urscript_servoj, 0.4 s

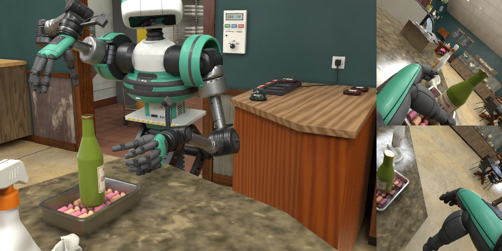R joints 115 13 -85 79 -108 87 -114, 560 47 278, 0 0 -100, 100 0 0, 96, tips 15 -12 123, 21 106 124, 4 106 125, -13 107 122, -28 104 102. L joints 6 17 6 114 7 -26 93, 599 290 137, 83 -54 -10, -55 -83 -10, 96, tips 15 12 123, 21 -105 124, 4 -106 126, -13 -106 121, -28 -101 104. Torso joints 262. Camera 1315 895 454, -83 -49 -26, -51 86 0
servoj([2.0014, 0.2191, -1.4844, 1.3815, -1.8795, 1.5267, -1.9852]) # right
rq_move(0) # right
set_thumb([0.015, -0.012, 0.123]) # right
set_index([0.021, 0.106, 0.124]) # right
set_middle([0.004, 0.106, 0.125]) # right
set_ring([-0.013, 0.107, 0.122]) # right
set_little([-0.028, 0.104, 0.102]) # right
servoj([0.0965, 0.3038, 0.1060, 1.9895, 0.1143, -0.4545, 1.6301]) # left
rq_move(0) # left
set_thumb([0.015, 0.012, 0.123]) # left
set_index([0.021, -0.105, 0.124]) # left
set_middle([0.004, -0.106, 0.126]) # left
set_ring([-0.013, -0.106, 0.121]) # left
set_little([-0.028, -0.101, 0.104]) # left
set_torso([0.262])

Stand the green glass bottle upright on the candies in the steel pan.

servoj([2.0006, 0.2185, -1.4852, 1.3801, -1.8802, 1.5258, -1.9858]) # right
servoj([-0.0457, 0.4164, 0.2105, 2.1433, 0.2152, -0.4928, 1.6760]) # left
set_index([0.021, -0.105, 0.125]) # left
set_ring([-0.013, -0.107, 0.121]) # left
set_little([-0.028, -0.103, 0.103]) # left
